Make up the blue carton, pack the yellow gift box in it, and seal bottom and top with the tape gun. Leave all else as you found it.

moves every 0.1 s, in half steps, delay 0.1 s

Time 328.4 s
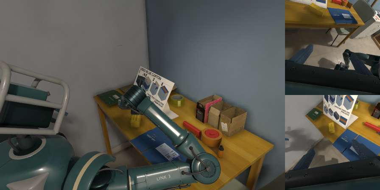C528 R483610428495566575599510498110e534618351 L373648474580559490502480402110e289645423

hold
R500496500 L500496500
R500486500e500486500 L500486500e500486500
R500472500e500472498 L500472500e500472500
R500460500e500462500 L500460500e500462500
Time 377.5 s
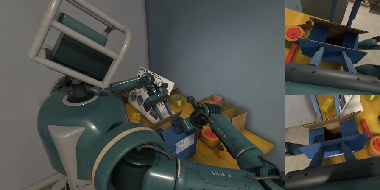C528 R530640424463574556583500556050e562603320 L519638444538575445417500444050e428618487

R479506533 L520506465
R485512523 L515512475498500500500
R489520515e499504514 L509520484
R492526510 L506526490
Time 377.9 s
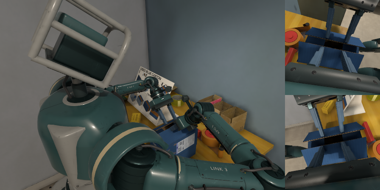C528 R526641429463575555583500556050e562603325 L523639439537575445417500444050e432619486

R496526506 L504526494
R498524502 L502524498
R500520500 L500522500
hold
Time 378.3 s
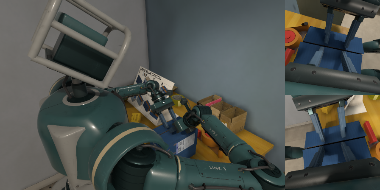C528 R525646430463574556583500556050e561605326 L524644438537574444417500444050e432621485

R502492498 L498492504
R504472494 L494472506
R511468481 L489466519
R519472469 L481472531
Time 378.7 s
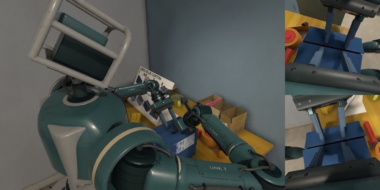C528 R526643430463574556583500556050e562604326 L523642438537574444417500444050e432620486

R526478461 L474478541
R530480457 L470478543
R526462461 L474462541
R523448467 L480448535
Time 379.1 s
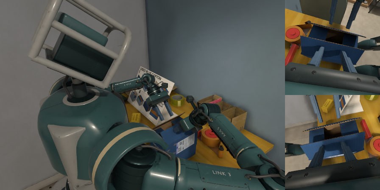C528 R531638422463574556583500555050e562601317 L518636446537574444417500444050e426616488

R513464479 L487464521
R504488494
L500500500
hold
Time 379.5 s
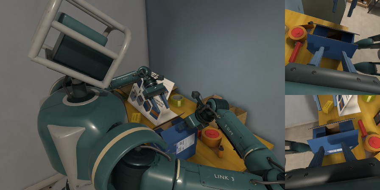C528 R534631417463574556583500555050e562598312 L515629451537574444417500444050e424613490

R500496498500500500510 L498496498500500500510
R491478484 L486476497
R483456471500502500519 L472454495500502500518
R476446465 L464444494
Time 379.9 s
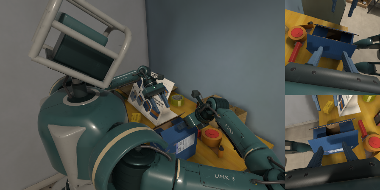C528 R533627415463574556583500555064e562596310 L513625450537574444417499444064e422610491

R479450467 L468448493500502500500
R487470481 L482470497
R496490494 L494490500500502500500
hold
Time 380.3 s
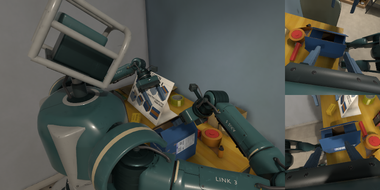C528 R529619410464574556584500555070e562592306 L507617449536574444416500445070e420607492

hold
R500500500500502500500 B500500501
B504500511
R500500500500500500500 B509499528
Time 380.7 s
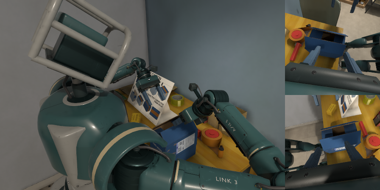C528 R529619410464574556584500554070e562592306 L507616449536574444416500446070e420607492

B515499544
B518499553
B519499554
B516499546
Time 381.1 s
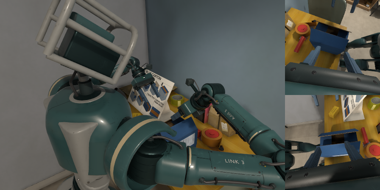C528 R528619425456574551576500565070e576592330 L500617461544574449425500434070e406607490

L500500498 B510500531
hold
hold
hold
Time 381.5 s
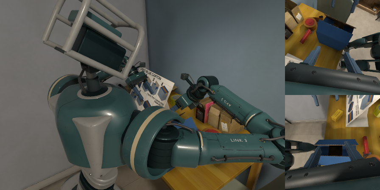C528 R526619434452574547570500571070e580592340 L495617467548574453430500429070e401607490

hold
hold
hold
R506500504500502500497
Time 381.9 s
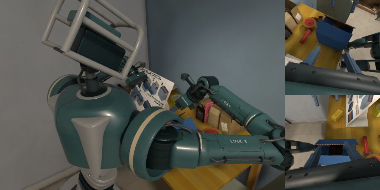C528 R526619433453574547571500571070e580592339 L496617467547574453430500429070e401607490

R541502522494506494500
R578502543488510491500
R594502552483514489500
R596502554483516487494
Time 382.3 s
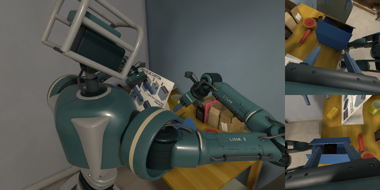C528 R537619439459579545574501567067e580590345 L496617467547574453430500429070e401607490

R592504552485516487500
R586512548485514489500
R570528541490510490500
R550546534494508492500
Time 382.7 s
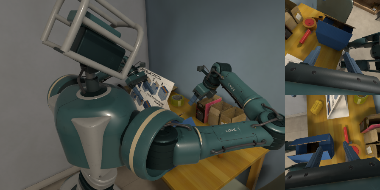C528 R557621450470587539581501559061e578588356 L496617467547574453430500429070e401607490

R529564529496506494500
R515578523
R509584520498502498500
R507584518e491530518
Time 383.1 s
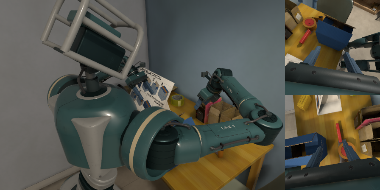C528 R562634456474589537583501556061e577592360 L496617467547574453430500429070e401607490

R507584520500502498500e491526516
R507584520500502498500e489528519
R507582520498502498500e485534521
R509582520
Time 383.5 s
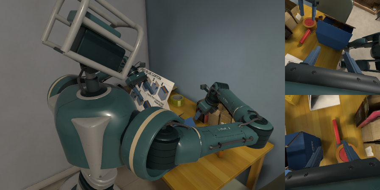C528 R563653460475590536583501555061e575599365 L496617467547574453430500429070e401607490

R507582520500502498500
R507576518500502498500
R504546510
R502516504
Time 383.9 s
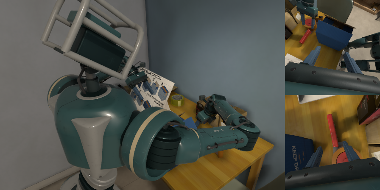C528 R565670464476590536584501554061e570607371 L496617467547574453430500429070e401607490

R500500500500500498500
hold
hold
R498518508
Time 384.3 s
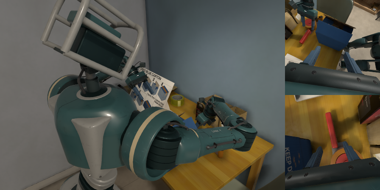C528 R565672464477591535584500554061e570608371 L496617467547574453430500429070e401608490

R495536516
R491544520
R493542520
R493538516
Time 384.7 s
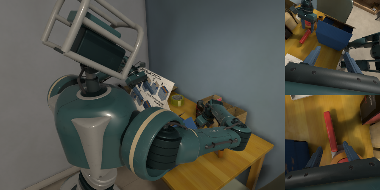C528 R564679467477591535584500554061e567611375 L496617467547574453430500429070e401608490

R493534514
R495528512
R494524510
R496514506
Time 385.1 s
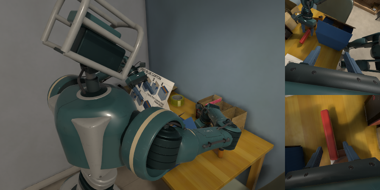C528 R562687471477591535584500555061e561615381 L496617467547574453430500429070e401608490

hold
hold
R500500498500500500460
R500500500500500500460
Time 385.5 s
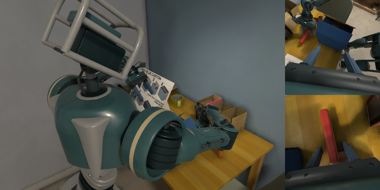C528 R562688471477591536584500555060e560615381 L496617467547574453430500429070e401608490

R500500500500500500460
R500500500500500500460
R502500500500500500462
hold
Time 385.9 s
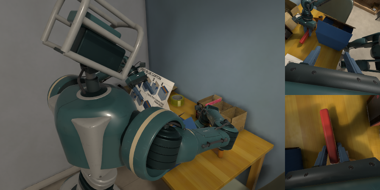C528 R562688471477591536584500554022e561615381 L496617467547574453430500429070e401608490

hold
hold
hold
hold
R500484500
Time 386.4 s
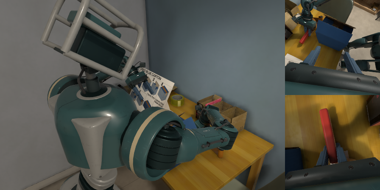C528 R562688471477591535584500555022e560615381 L496617467547574453430500429070e401608490

R500464500
R502438500
R500420500
R500412500
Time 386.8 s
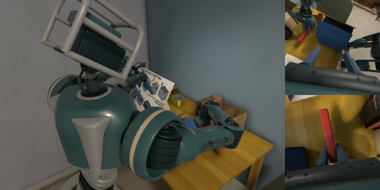C528 R562676471477590536584500554022e565610379 L496617467547574453430500429070e401608490

R500414498
R502412496
R506410496502500500500
R512404493514498507500
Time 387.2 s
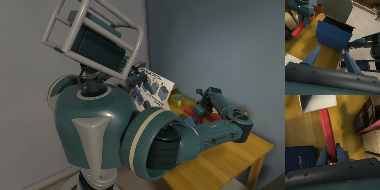C528 R563660471477590536584500554022e568603377 L496617467547574453430500429070e401608490

R516400491529494515500
R521394487539494518500
R525390485541494520500
R527388483541494520500
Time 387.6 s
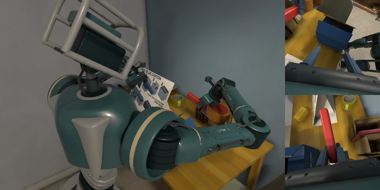C528 R567635468463573558582496557022e575600363 L496617467547574453430500429070e401608490

R527388483541496520500
R529390481543496520500
R529394479543494520500
R531402479543494522500
